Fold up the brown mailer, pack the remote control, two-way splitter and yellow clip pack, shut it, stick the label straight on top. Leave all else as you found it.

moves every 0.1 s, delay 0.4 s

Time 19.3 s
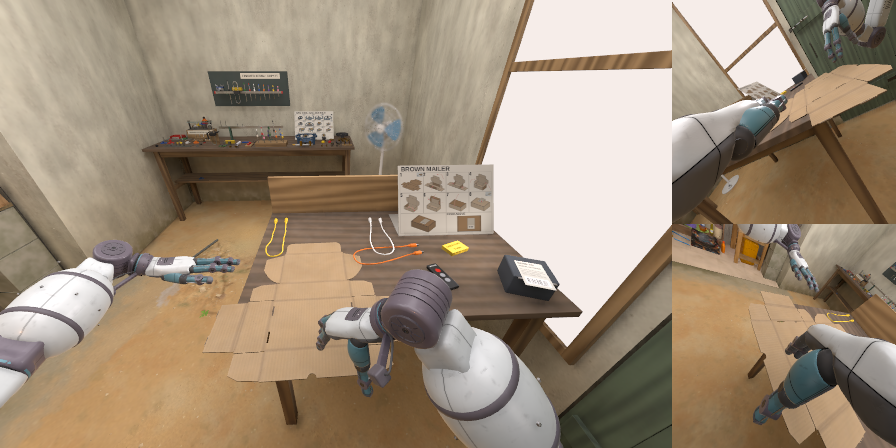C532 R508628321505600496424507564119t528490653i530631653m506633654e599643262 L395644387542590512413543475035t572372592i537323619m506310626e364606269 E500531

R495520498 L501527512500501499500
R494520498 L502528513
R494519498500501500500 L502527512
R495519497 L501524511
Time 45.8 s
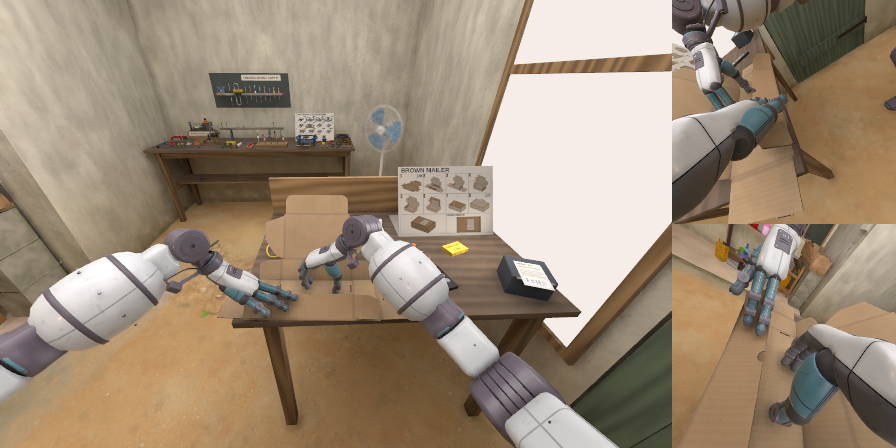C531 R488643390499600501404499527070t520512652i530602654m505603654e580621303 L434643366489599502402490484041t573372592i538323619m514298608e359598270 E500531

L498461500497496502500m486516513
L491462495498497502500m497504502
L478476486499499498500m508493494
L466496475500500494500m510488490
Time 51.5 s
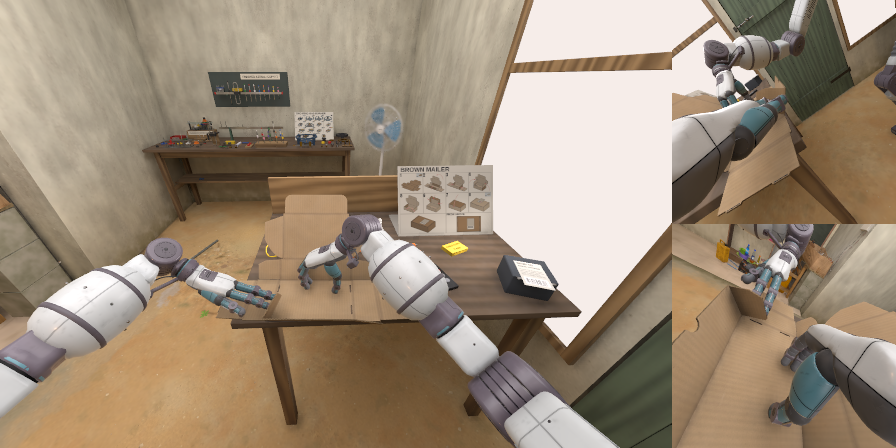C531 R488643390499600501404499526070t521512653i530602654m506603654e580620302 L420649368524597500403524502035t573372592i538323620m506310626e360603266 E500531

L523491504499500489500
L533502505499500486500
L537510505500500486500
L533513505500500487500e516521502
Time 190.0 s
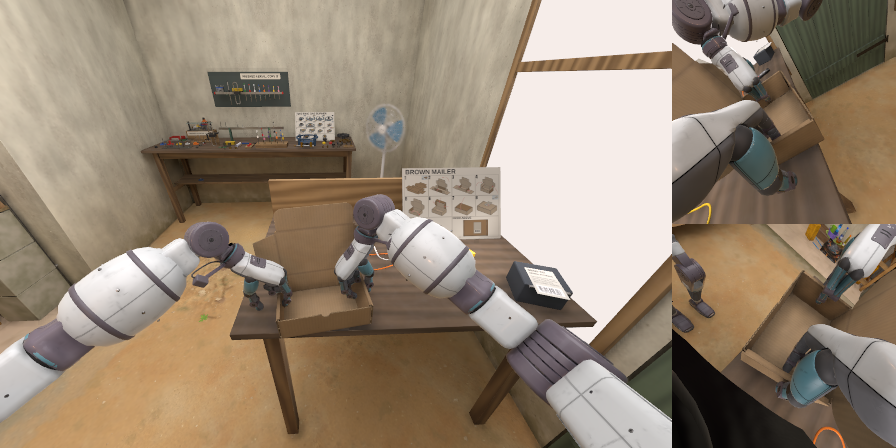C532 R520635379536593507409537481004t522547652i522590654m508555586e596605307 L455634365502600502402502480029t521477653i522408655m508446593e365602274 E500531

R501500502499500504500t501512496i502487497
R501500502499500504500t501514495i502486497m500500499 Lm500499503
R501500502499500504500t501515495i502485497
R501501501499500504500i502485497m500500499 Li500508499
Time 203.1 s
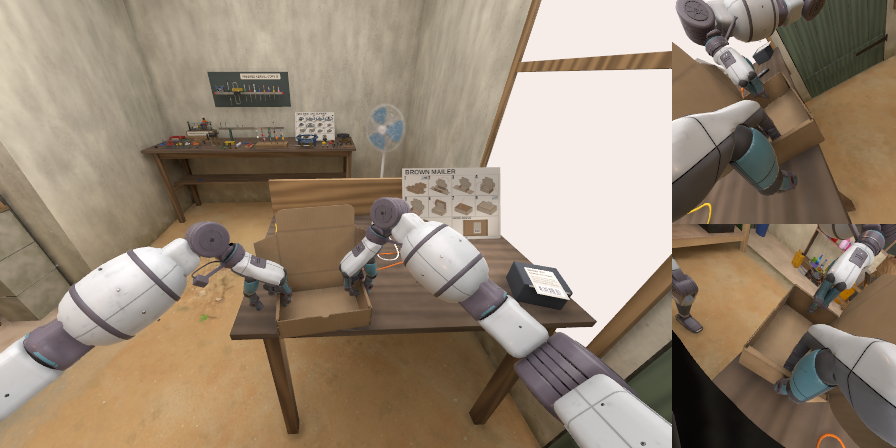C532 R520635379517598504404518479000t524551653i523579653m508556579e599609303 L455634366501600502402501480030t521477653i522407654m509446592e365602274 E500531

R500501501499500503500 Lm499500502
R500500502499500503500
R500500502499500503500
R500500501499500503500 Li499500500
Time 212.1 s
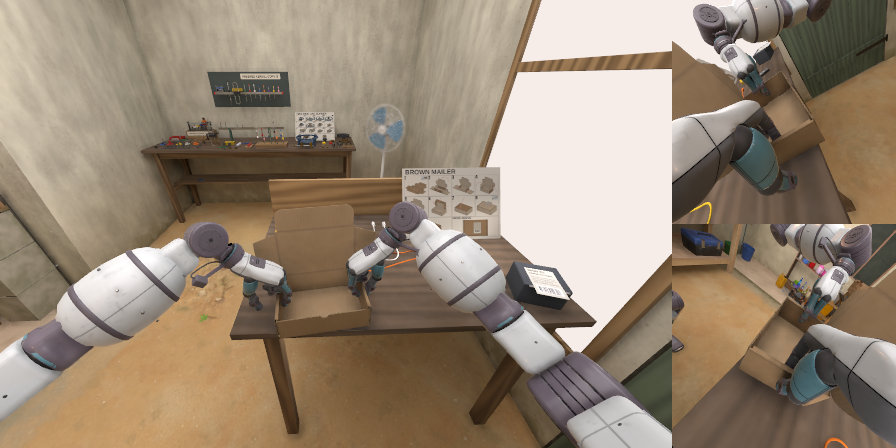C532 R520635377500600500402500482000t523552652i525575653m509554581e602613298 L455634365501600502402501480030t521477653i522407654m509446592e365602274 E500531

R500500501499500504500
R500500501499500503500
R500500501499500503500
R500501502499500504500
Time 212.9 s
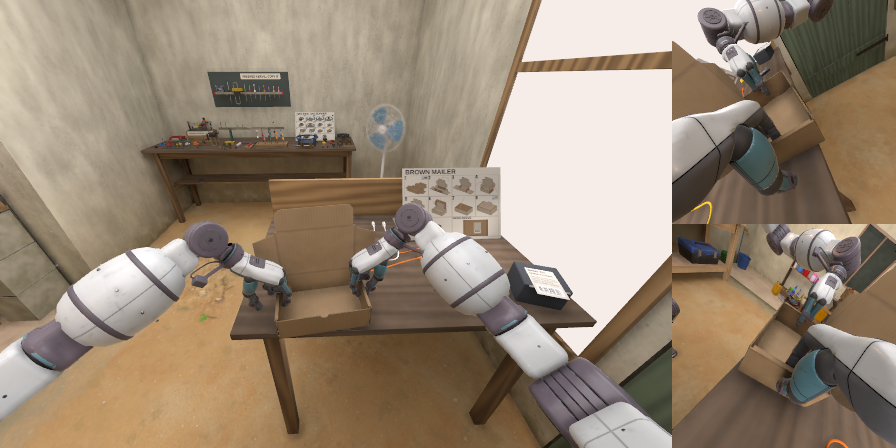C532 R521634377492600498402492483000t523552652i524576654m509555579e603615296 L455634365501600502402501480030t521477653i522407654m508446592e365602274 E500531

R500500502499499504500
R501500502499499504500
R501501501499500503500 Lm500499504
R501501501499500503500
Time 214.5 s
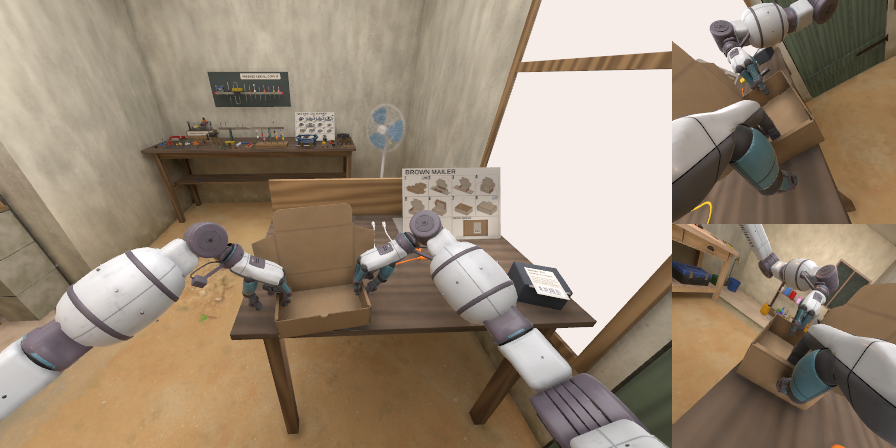C532 R521634377473596495405473483000t523554651i524577654m509556578e603619292 L455634365501600502402502480030t521477653i522407654m509446592e365602274 E500531

R499502500501500497500
R499502500500500496500
R499501501500500496500
R499500501500500497500
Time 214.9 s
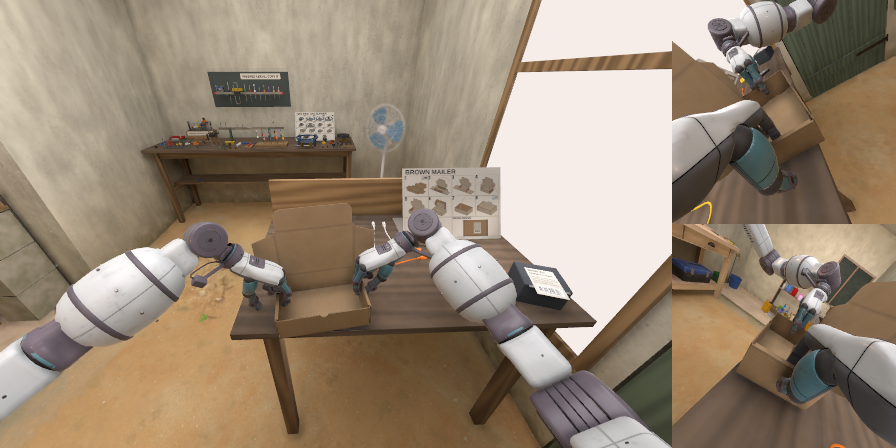C532 R521634378477597496404477483000t523554651i525577654m509556578e603619293 L455634365501600502402502480030t521477653i522407654m509446592e365602274 E500531

R499501501500500497500
R499502501501500496500
R499501501501500496500
R499501501500500497500
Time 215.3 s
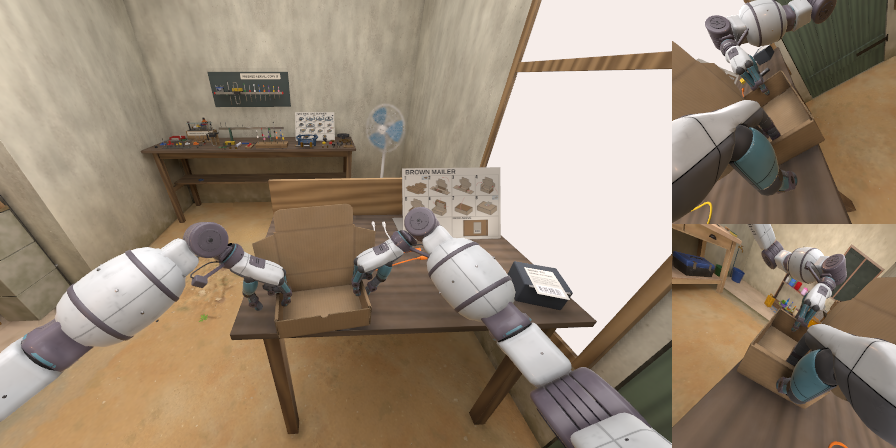C532 R521634377482598497403482483000t523553651i525577654m509556578e603617294 L455634365501600502402501480030t521477653i522407654m509446592e365602274 E500531

R499501501500499497500
R499502501500499496500
R499502501501500496500
R499501501501500496500
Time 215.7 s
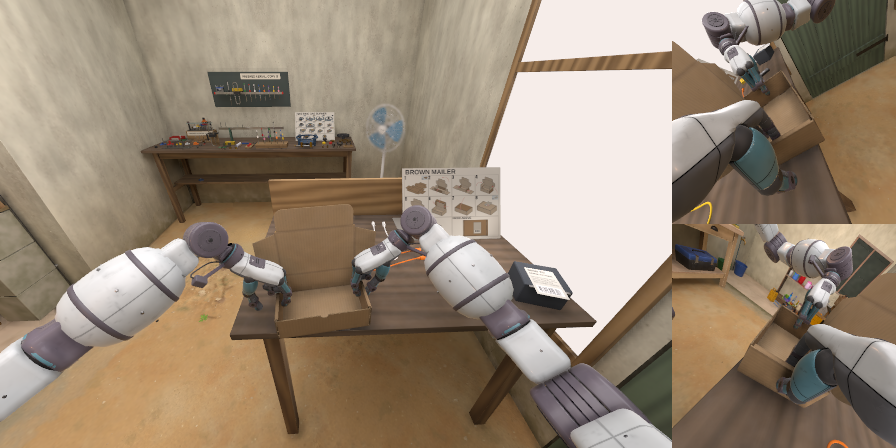C532 R521634377488599498402488483000t523553651i525577654m509556578e603616295 L455634365501600502402501480030t521477653i522407654m509446593e365602274 E500531

R499501501500500496500
R499501501500500496500t504517493
R499502501501500497500
R499502501501500497500
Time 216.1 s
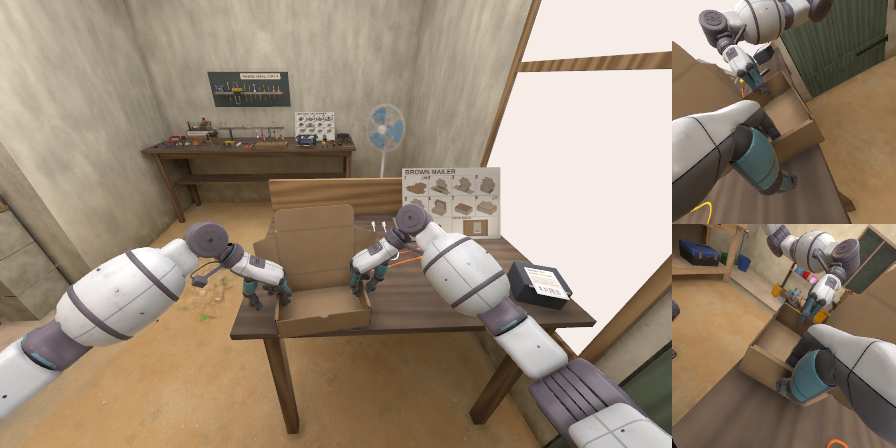C532 R521635377493600499402493482000t523553652i525576654m509556578e603615296 L455634365501600502402501480030t521477653i522407654m509446593e365602274 E500531

R499505501
R500508501
R500511501
R500513501499500499500
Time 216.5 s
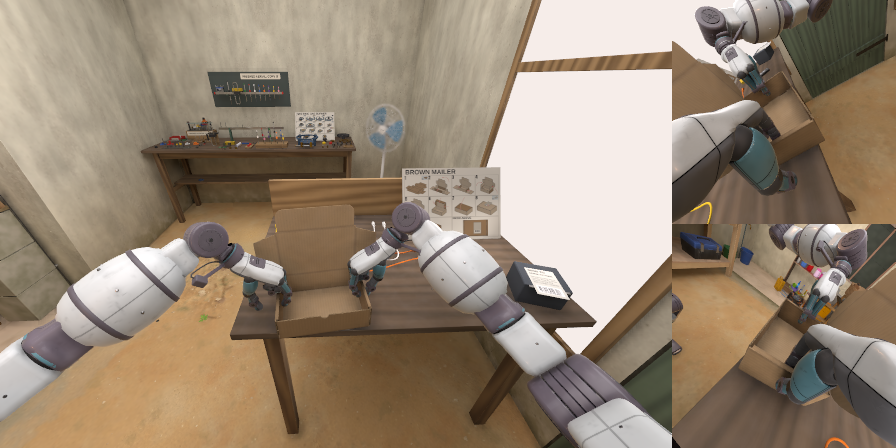C532 R521635377498600500402498482000t524552652i525576653m509556578e603614297 L455634365501600502402501480030t521477653i522406654m509446593e365602274 E500531

R500514501t500520492i502481494 Li500501501
hold
hold
hold
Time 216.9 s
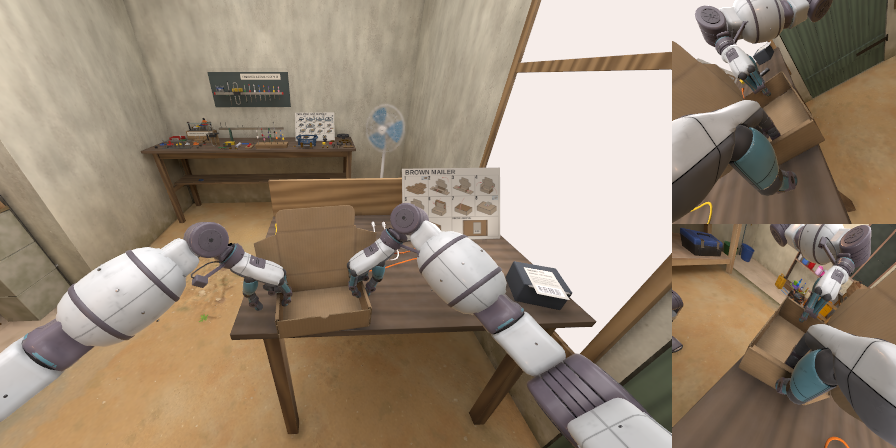C531 R521636378499600500402499482000t524552652i525576653m509556578e602614298 L455635366501600502402501480031t521477653i522406654m509445593e365602275 E500531

R499510501t501515494i502486495 Lm500500503
R499507501t500505498i501495498
R497505501t500499500i500501500 Li500501499
R495503501 Lm499500503
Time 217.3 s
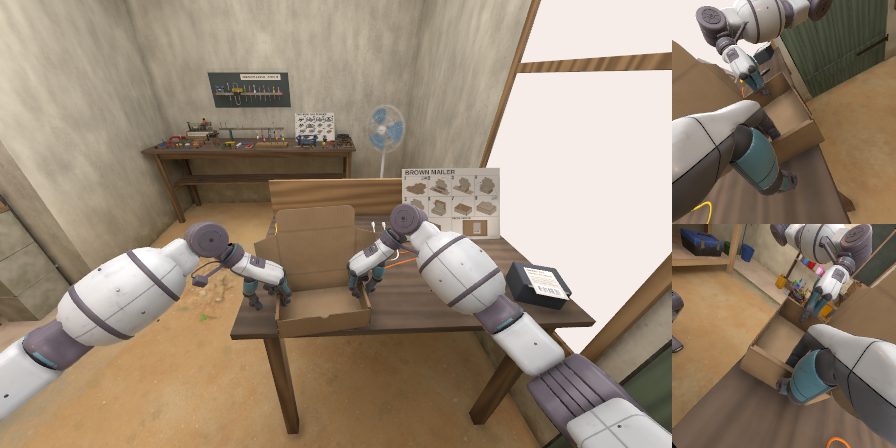C531 R521636378499600500402499482000t523553652i524576653m509556578e602614298 L455634366501600502402501480031t521477653i522406655m509445593e365602275 E500531

hold
Rt500501499i500501500 Lm499500503
R498505501t500500499i499503500 Lm500500503
R498508501t500492500i499508501m500498503
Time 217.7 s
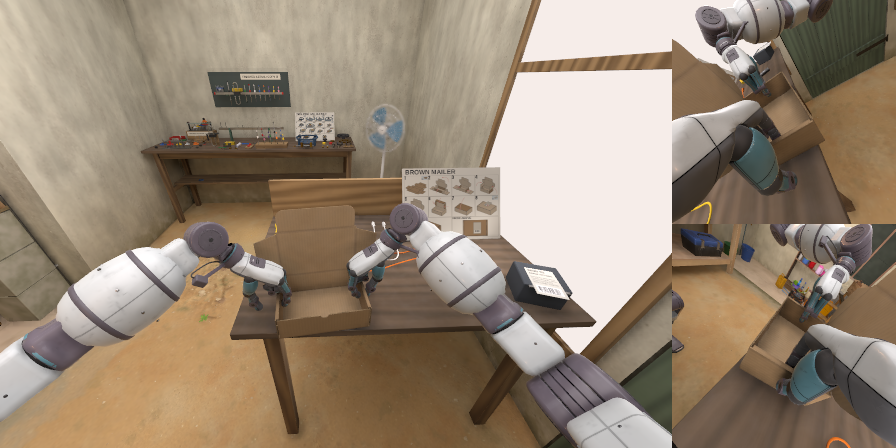C532 R520636377500600500402500482000t523550652i524577653m509556578e602614298 L455634366501600502402501480030t521477653i522407655m509446593e364602274 E500531

R499510501t499481500i498512501m500497506
R499512501t498475500i498514501m500499513
R500515501t499482500i499513500m500500512
R500518501t500492501m500501513
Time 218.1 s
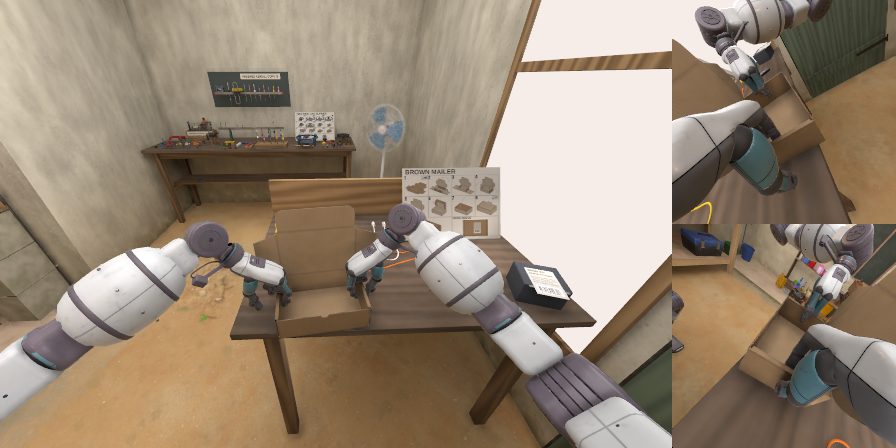C532 R520637377500600500402500482000t523547652i523579653m509556578e602614298 L455634366501600502402501480030t521477653i522407654m508446593e365602274 E500531

R500521500i500503500m500501513 Lm500500502
R500523500i500499500m499502514
Rm499502516
R501523500i500498500m499503517 Li499501501
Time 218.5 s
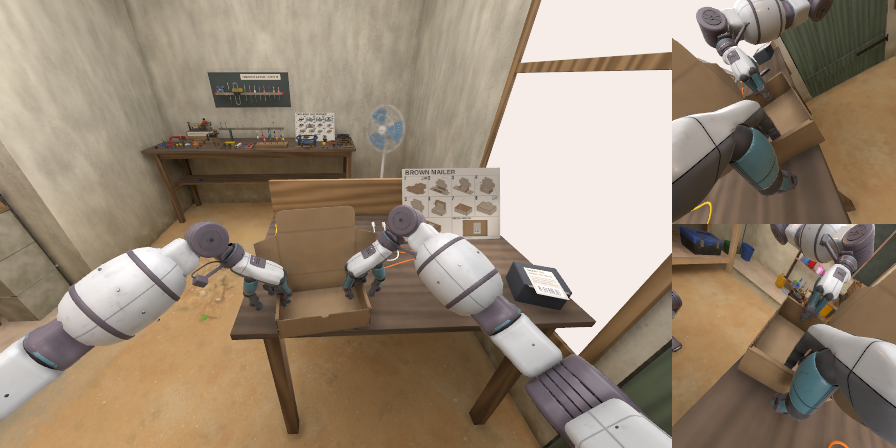C531 R519637378499600501402499482031t521523652i522596654m509553581e602615298 L455635366501600502402501480030t521477653i522407654m508446593e365602275 E500531

Ri500497500m499504519
R500524500m499504520
R500524500t500502500i500499500m499505518 L500510501t500498500i500504500m500500501
R500520500t500505500i500497500m500504511 L503508501498501501500t500495500m499500500
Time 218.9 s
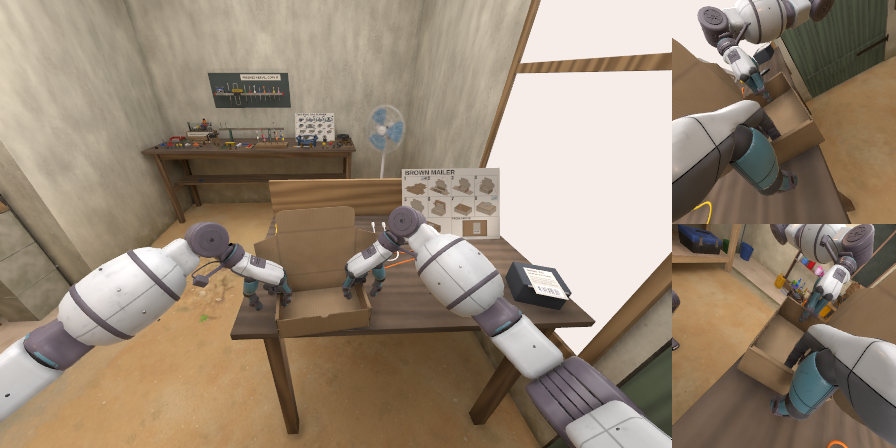C531 R519637378498600502402499483031t522523653i522596654m509552582e602615298 L455635366501600501402501479030t521477653i521406655m509446593e365602275 E500531

R500516500i501496500m500504509 L507504502498502501500t500495500m499500500
R499511499t500505500m500503508 L509501502t500495500i500502499m500500501
R499506499t499504500i500496501 L510498502499502501500t500496500
R500501499498500498500t500504500 L510494502500502501500t500496500
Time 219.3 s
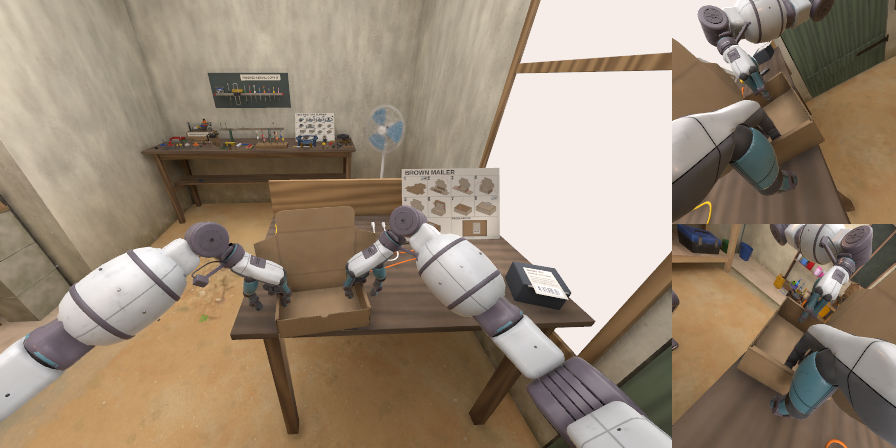C531 R520636378498600502402498483028t522524653i522594654m509551585e602615298 L455635366501600501402501479029t521476653i521408655m509446593e365603276 E500531

R500497499t500504500i500495500e503494503 L509493502500502500500t500496500
R500494499t500505500i501493500 L505496501t500495500
R500491499t500505500i501493500 Lt500495500
R500493500500501500500t500505500i501494500 L500500500t500496500
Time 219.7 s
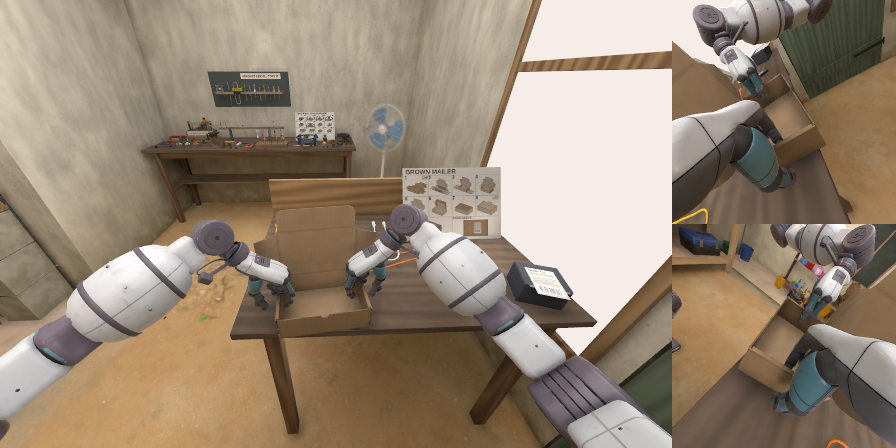C532 R520635377499600501402499483021t521529653i522589655m509553588e603614297 L459633365500600500402500482021t521470653i522410655m509446593e368602278 E500531

R500498500t500504500i501493500 Lt500496500
Rt500505500i501494500 Lt500496500
Rt500505500i501494500 Lt500496500
Rt500505500i501494500 Lt500496500
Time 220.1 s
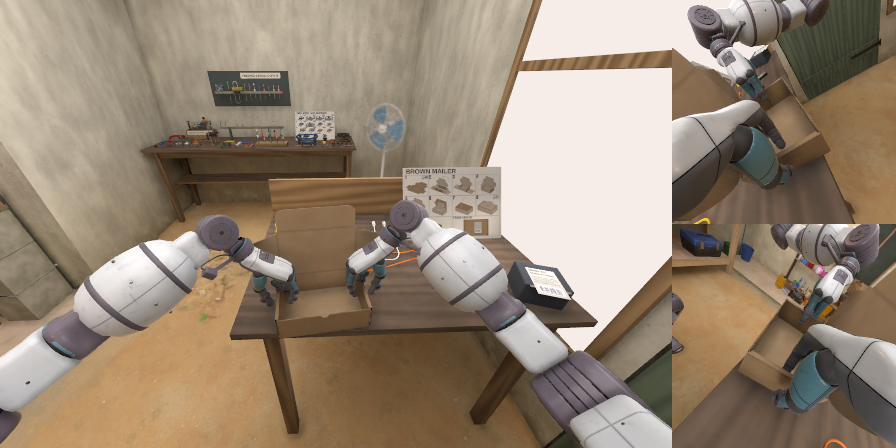C532 R520632376500600500401500483011t522536653i523580655m509554593e604612298 L461631366500600500401500483015t521464653i522410654m509446593e369602279 E500531

Rt500505500i500499500 Lt500496500
Rt499505500 Lt500496500
Rt499505500 Lt500496500
Rt500504498i501493498m500500499 Lt500496500
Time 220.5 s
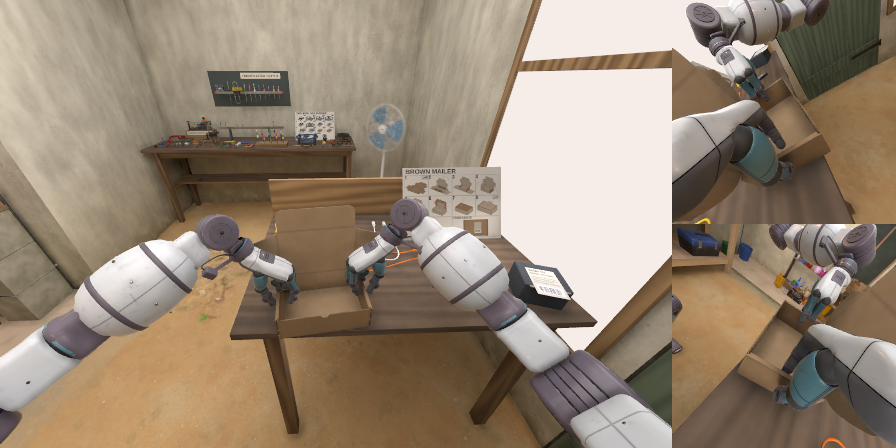C532 R520632376500600500401500484002t522541654i524573655m509554593e604612298 L461631366500600500401500483011t522459654i522410654m509446593e369602278 E500531

Rt501508496i502487496m500500496 Lt500500499
Rt501513495i502484495 Lt500496498i501504499m500500499
Rm500500496 Lt500492497i501509499m500500496
Ri502488496m500500496 Lt501487496i502513498
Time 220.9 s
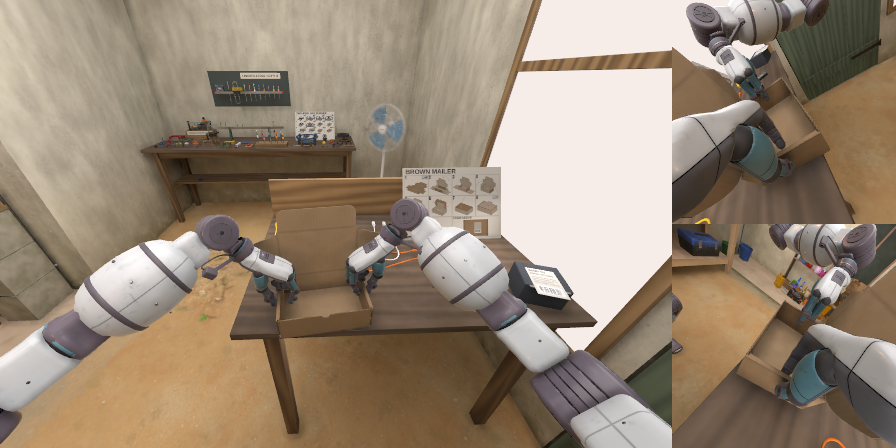C532 R520632376500600500401500484000t521545654i524574655m509554593e604612298 L461631366500600500401500483007t522456654i522410654m509446593e369602279 E500531

Rm500500496 Lm500500496
Rm500500496 Lt501490497i501507499m500500496
Lt500491497m500500496
R500500501m500500496 L502501504500501500500t500490497i500504499m500500496
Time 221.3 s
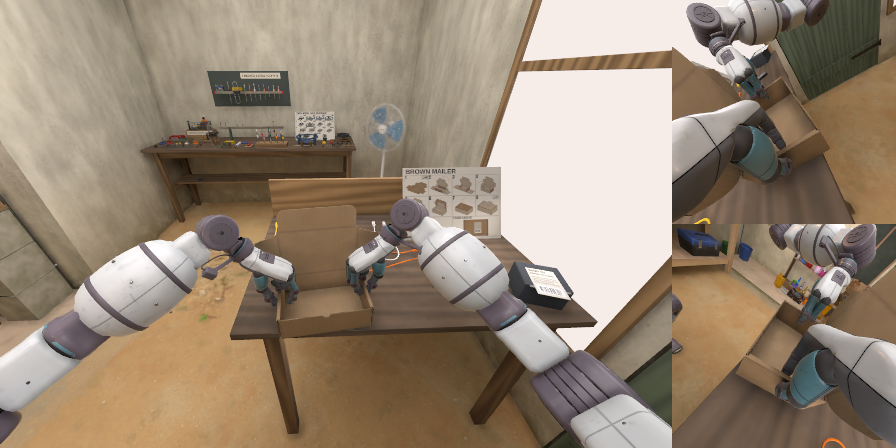C532 R520632376500600500401500484000t521545653i525569654m509554588e604612297 L461632365500600500401500483000t522451652i523419653m509446590e369602278 E500531

R502500502500502500500 L504500509500503500500i501505499m500500496e506497509
R504501504500504500500m500500496 L505500512500504500500t501489497m500500496
R504501504500504500500 L506500513500504500500m500500496
R504500504500504500500m500501498 L506501512500505500500i501506498m500499497
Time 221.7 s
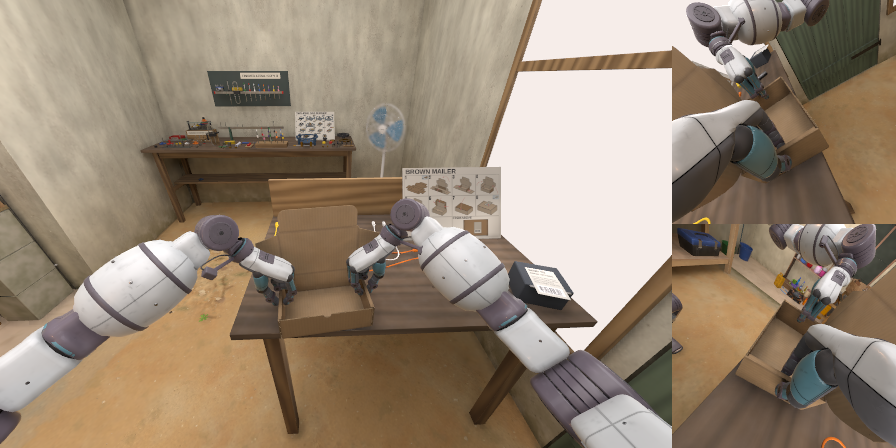C532 R521632376500600500401500484000t521544653i525569654m509555584e604612298 L460632366500600500401500483000t522449652i524422653m509446585e369602279 E500531

R504500504500504500500 L505500513500505500500t500489496
R503500504500504500500 L505500513500504500500m500498499
R503500504500504501500 L506500513500504500500m500499499
R502500503500503501500 L505500510
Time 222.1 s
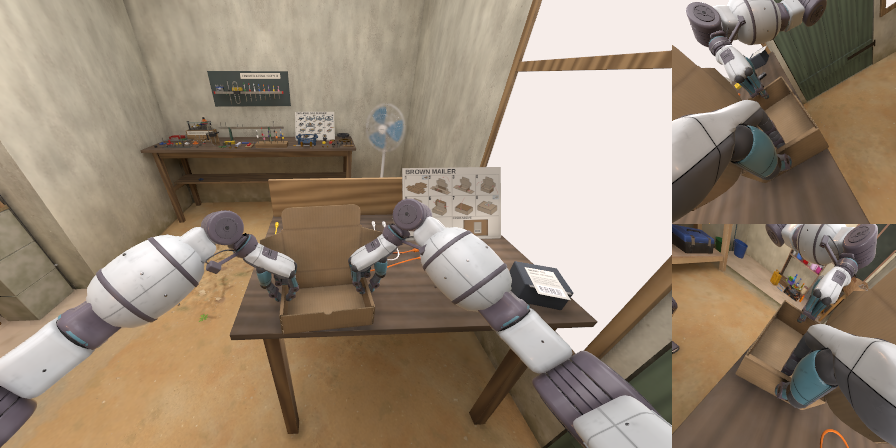C532 R523632378500600500401500490000t521544653i525569654m509555579e605612297 L462632371500600500401500490000t523448652i524422653m509446580e373601284 E500531

R501501501500502500500
L502500500501501500500
R498500499 Lt501489496
Rt502513496i502490497
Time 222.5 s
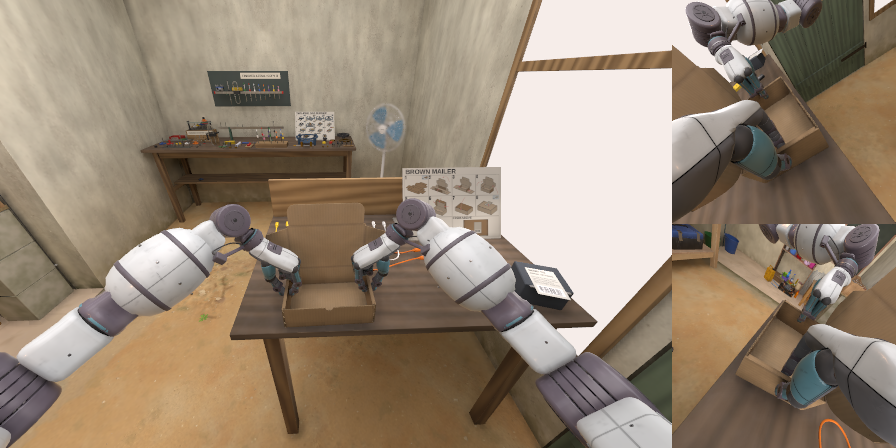C532 R524632380500600500400500495000t521544653i525569654m509556579e606612296 L463632376500600499400500495000t522448652i524422653m509444579e377601289 E500531

Rt501506498i501495498 Lt500495498i500503499
Rt499500500i499500500 Lt499500500i500499500
Rt499500500i500501500 Lt500501500
Rt500500499i500501500 Li500499500
